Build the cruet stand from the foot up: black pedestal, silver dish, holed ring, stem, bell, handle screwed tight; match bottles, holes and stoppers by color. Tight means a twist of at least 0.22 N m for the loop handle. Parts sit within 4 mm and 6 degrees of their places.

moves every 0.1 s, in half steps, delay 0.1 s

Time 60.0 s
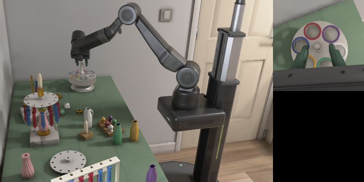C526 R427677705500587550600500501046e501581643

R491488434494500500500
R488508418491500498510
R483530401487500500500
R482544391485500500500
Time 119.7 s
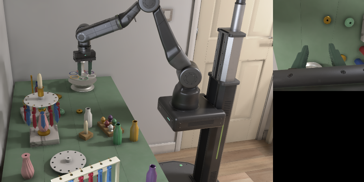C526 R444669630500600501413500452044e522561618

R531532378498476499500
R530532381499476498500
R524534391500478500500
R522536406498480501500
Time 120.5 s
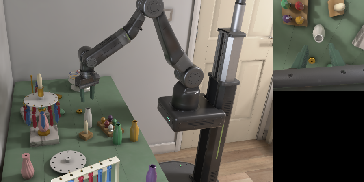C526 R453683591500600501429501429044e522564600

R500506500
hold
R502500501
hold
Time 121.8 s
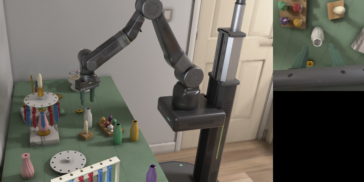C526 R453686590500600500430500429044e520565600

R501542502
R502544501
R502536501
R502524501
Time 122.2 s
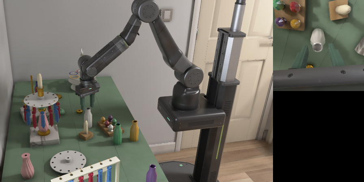C526 R453695591500600500430500429044e515569598

R502514499
hold
hold
R501498502
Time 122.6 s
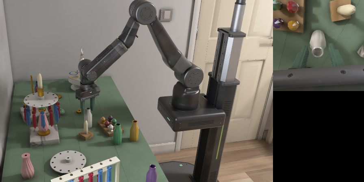C526 R453698591500600500430500429044e514570598

hold
R502498501500500500460
R502498499500500500460
R502500499500500500460
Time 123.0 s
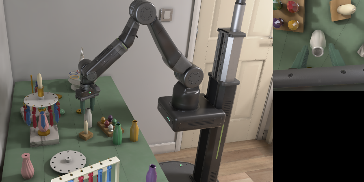C526 R453698591500600500430500429036e514570598

R500500500500500500464
hold
hold
R502500501
hold
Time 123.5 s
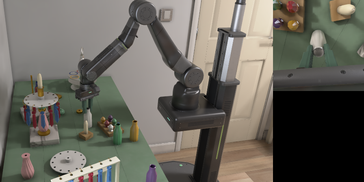C526 R452698591500600500430500429023e514570598

hold
hold
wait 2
R501492502
R501482504
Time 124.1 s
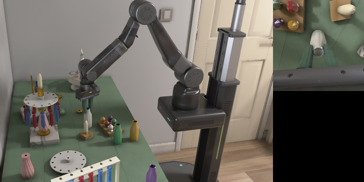C526 R453697591500600500430500429023e515570598

R501468516500496500500
R499456534500492500500
R496442557500488500500
R493432577500484500500
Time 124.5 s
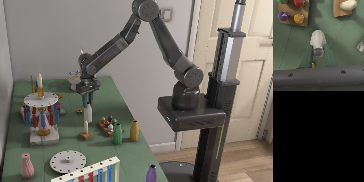C526 R452689598500600500434500425023e519566603

R492428594500480500500
R492430607500476500500
R490434614501474502500
R488442616501476502500
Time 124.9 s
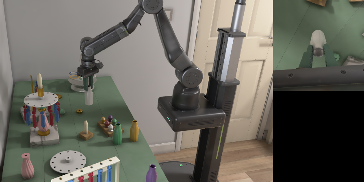C526 R450674620500600499447499415023e524560615

R491456619502476499500
R490470624502474499500
R489484626502474499500
R490492628500476500500
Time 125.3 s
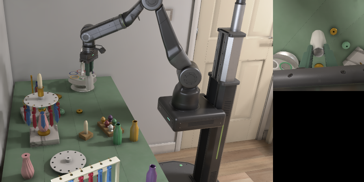C526 R447667647500600500464500407023e523560626

R488496631500476500500
R489498632502476501500
R490500630502474501500
R490500628501474502500
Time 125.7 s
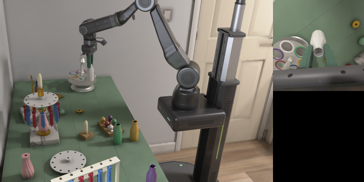C526 R444667675500600500482500402023e518565640

R491502619500478500500
R492504609502480499500
R493508583502484499500
R496510557502488501500
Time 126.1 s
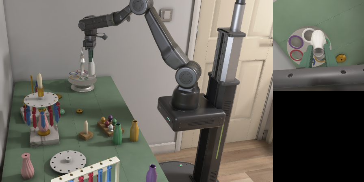C526 R442668699501600499497499400023e513572652

R499510532
R501508512500498500500
hold
hold
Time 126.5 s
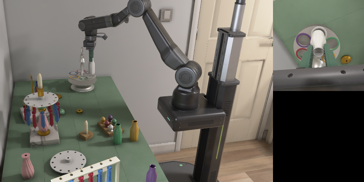C526 R442670703501600500500500400023e511575654

hold
R502498499
hold
R501502498
R501506496
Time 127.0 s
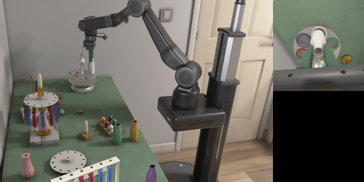C526 R441671703500600500500500400023e511575654

R501516496
R501524496
R503532497
R503536497
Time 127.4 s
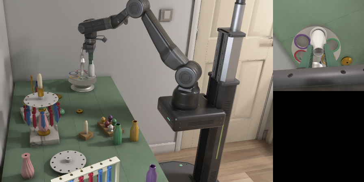C526 R441676703500600500500500400023e509577655

R504534499
R502528499
R502518499
R502508499
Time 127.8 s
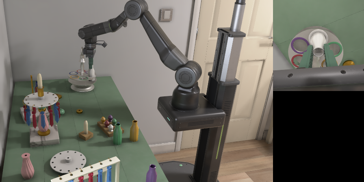C526 R441683703501600500500500400023e507579656

hold
hold
R501502498500500500521
hold
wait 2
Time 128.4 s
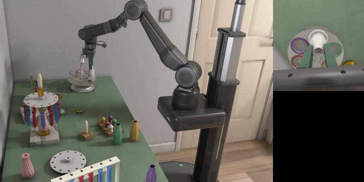C526 R441683703500600500500500400029e507579656

hold
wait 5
R504498499
hold
R503496497
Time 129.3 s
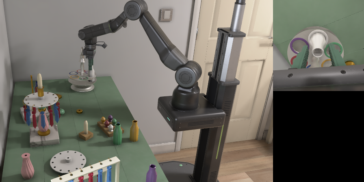C526 R441683703500600500500500400044e507579656

hold
hold
hold
R502490499
R504480499
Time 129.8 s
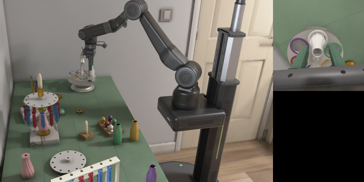C526 R441683702500600500500500400044e507579656

R506466492501498502500
R511456482
R522452460500496500500
R534456438
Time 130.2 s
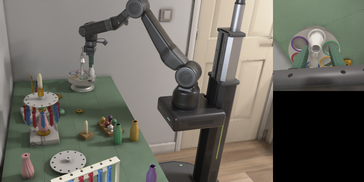C526 R443676700500600500501500400044e512573652

R546470414500494500500
R555484396500494500500
R560492384500494500500
R563496381500494500500
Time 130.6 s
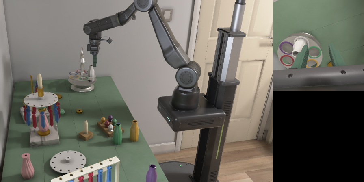C526 R453670680500600500505500400044e523561640

R563498381500494500500
R563498381499494498500
R563498381499494498500
R563498381498494501500
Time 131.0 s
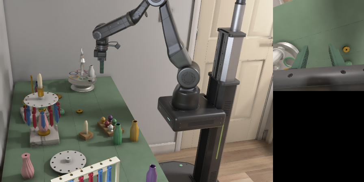C526 R466670655500600501510501400044e536553628

R563498381498494501500
R563498381499494498500
R561500382499492498500
R561504382498492501500
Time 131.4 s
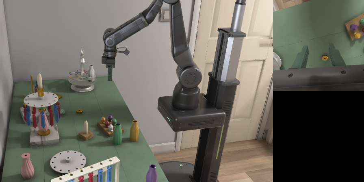C526 R479670629500600501514501401044e549549619

R561508382498494501500
R561510380498494499500
R559514381498494499500
R559518383498494501500
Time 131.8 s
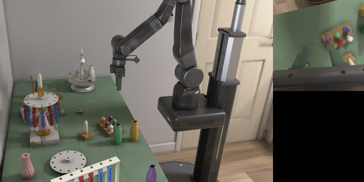C526 R493672604500600500519500402044e557547612

R561522382498494501500
R559522383499494498500
R554526392499494498500
R546530407
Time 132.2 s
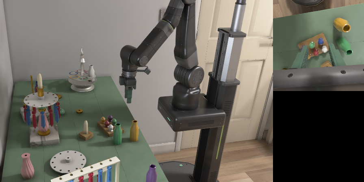C526 R506677579500600501524501403044e559548603

R534530430498496499500
R523528451
R511522474
R503516489498500501500
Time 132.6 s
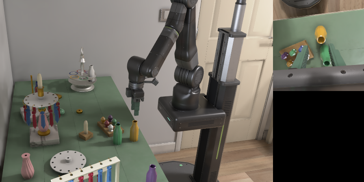C526 R513683566500600501526501403044e558550595

hold
R500502500
hold
hold
hold
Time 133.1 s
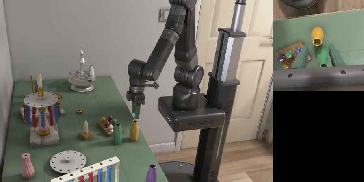C526 R513685565500600500526500403044e557551594

hold
R499500504
hold
R499500502
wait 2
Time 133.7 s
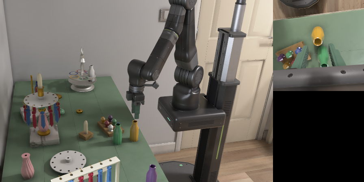C526 R512685565500600500526500403044e557551594

R502508501
R503518503
R501530504
R499540502
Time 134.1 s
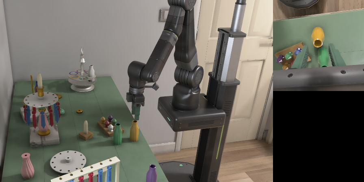C526 R512689565500600500526500403044e554552592

R501544502
R501540502
R501526502
R501512502
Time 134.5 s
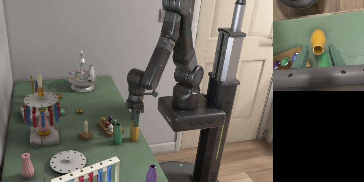C526 R512697565500600500526500403044e549556585

R501504502
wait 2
R501498502500500500460
R501498502500500500460
R500500500500500500460
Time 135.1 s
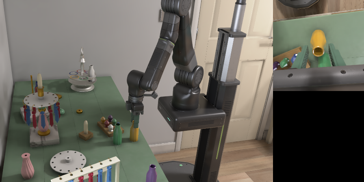C526 R512698565500600500526500403044e549556585

hold
R502500501500500500468
hold
hold
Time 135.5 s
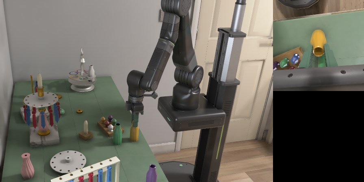C526 R512698565500600500526500403023e549556584

R501498502
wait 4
R501492502
R499484504
R491472513
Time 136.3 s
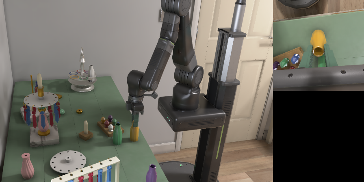C526 R512697565500600500526500403023e550555586

R483460526
R469448544
R457440560
R447438574
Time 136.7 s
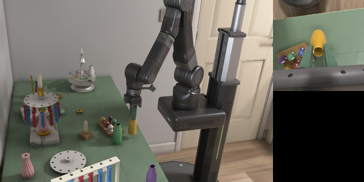C526 R507688572500600500526500403023e553551597

R439438584
R435438590
R433438593
R434440594
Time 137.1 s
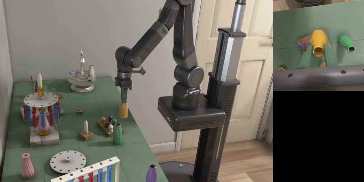C526 R494674590500600500526499403023e555548609

R432444595
R432452595
R430462596
R427476599
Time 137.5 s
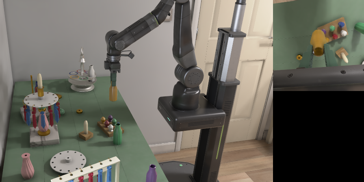C526 R479663611500600500526499403023e551548616

R425486601
R424494604
R424500604
R424502604
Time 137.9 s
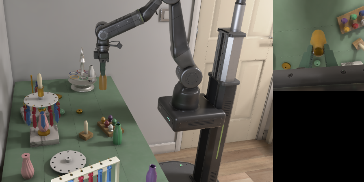C526 R463660632500600500526500403023e538552622

R424504604
R426506603
R426508603
R426510603
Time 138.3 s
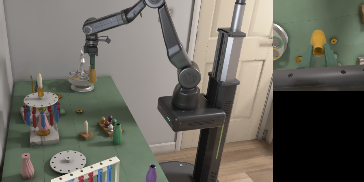C526 R447661655501600500526500403023e523561631

R426512603
R427512601
R429514598
R433516591
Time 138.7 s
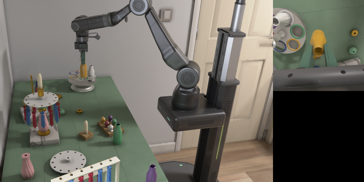C526 R430664677501600500526500403023e507575643

R442518580
R455516561
R471516544
R484512523
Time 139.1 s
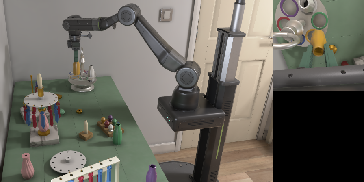C526 R418668693500600500526500403023e497588651

R495508510
hold
hold
hold
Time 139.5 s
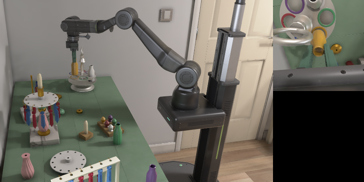C526 R417670696500600500526500403023e496590652

hold
R503498497
R505498496
hold
R503496497
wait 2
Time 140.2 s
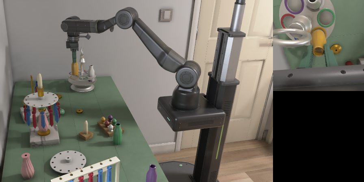C526 R417670695500600500526500403023e496590651

R501502498
R499506498
R499516498
R499524498
R501534498
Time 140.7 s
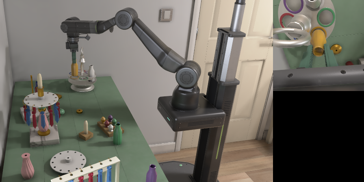C526 R416673695500600500526500403023e495591652

R502538499
R502534499
R502526499
R504518499
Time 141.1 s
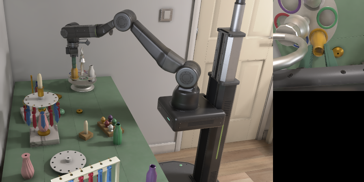C526 R416681695500600500526500403023e493594652

R504508499
hold
hold
R502500499500500500521
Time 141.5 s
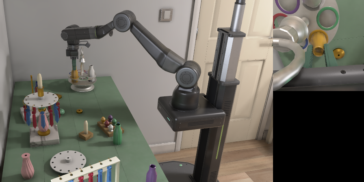C526 R416683695500600500526500403023e493594652

hold
hold
hold
hold
hold
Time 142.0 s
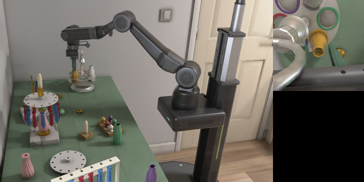C526 R416683695500600500526500403044e493594652

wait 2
R503490497
R501480498
R498466492499500502500
R491456484499500504500
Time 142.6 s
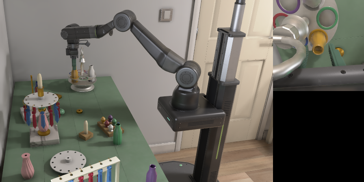C526 R416679695500600500526500403044e494593652

R476452467498500507500
R460456447498500509500
R443470425497500511500
R432482410498500513500
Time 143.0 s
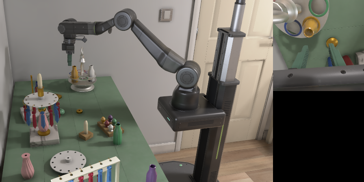C526 R407671684493600498526500403044e493592646

R423494402498498513500
R420502398496498514500
R422514398496500514500
R423522402496500514500
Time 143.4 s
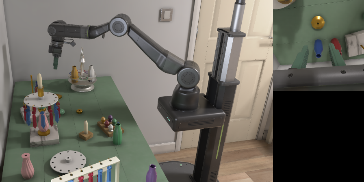C526 R390672663484599496527500404044e487599636

R432532410495500512500
R442540423497500511500
R456538444498500509500
R472534462498500507500
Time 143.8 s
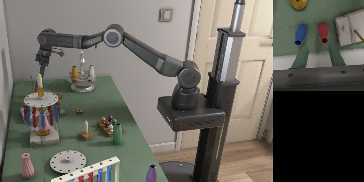C526 R377680646477597494527500404044e480611629

R486526479
R497516490
hold
hold
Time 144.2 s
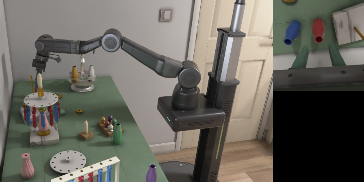C526 R375684643475597493527500404044e479613628

R502498499
hold
hold
R502504499
